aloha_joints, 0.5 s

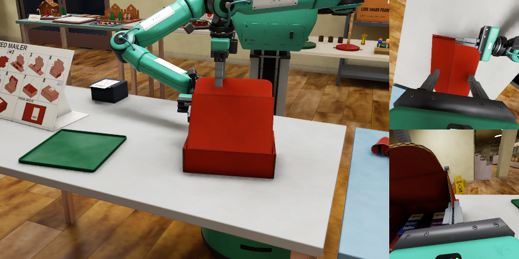R joints 46 53 -84 115 -38 -60 101, 628 -226 126, 99 7 -12, 8 -100 3, 2. L joints 98 -6 -98 63 101 -85 -21, 627 -145 253, 0 -1 -100, -100 -3 0, 72. Torso joints 677. Base. Camera 1733 -21 567, -91 -16 -39, -18 98 0
[1.709, -0.096, -1.716, 1.101, 1.761, -1.483, -0.362, 0.66, 0.798, 0.921, -1.460, 2.003, -0.655, -1.055, 1.767, 0.02, 0.677, 0.000, 0.000, 0.000]

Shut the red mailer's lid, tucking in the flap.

[1.624, -0.110, -1.758, 1.068, 1.706, -1.422, -0.380, 0.61, 0.799, 0.919, -1.461, 1.999, -0.639, -1.055, 1.761, 0.00, 0.680, 0.000, 0.000, 0.000]
